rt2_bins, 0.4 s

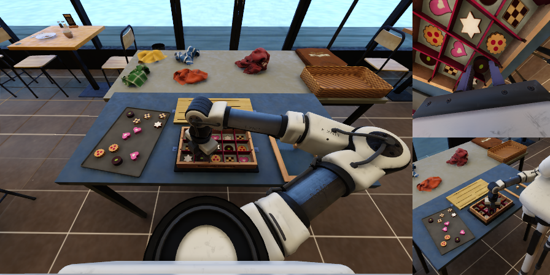R 541 17 22, 0 0 -100, -72 -70 0, 34. Base. Head 0 52. Camera 246 0 511, 62 0 -78, 0 -100 0

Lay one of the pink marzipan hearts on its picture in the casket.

0 129 135 151 128 128 132 175 128 128 128 128 128
